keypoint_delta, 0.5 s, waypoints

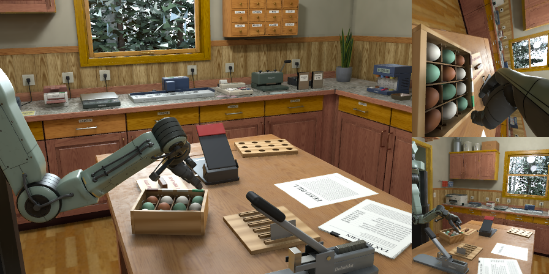R -49 458 1123, 53 79 31, -51 0 86, 23, tips 19 27 148, 20 86 150, 8 53 87, -14 48 80. Base. Camera 574, -1 27 96, 100 2 0

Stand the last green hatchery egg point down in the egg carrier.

R547445553420542430449542441t500500500i500500500m500500502r500500500 B500500500
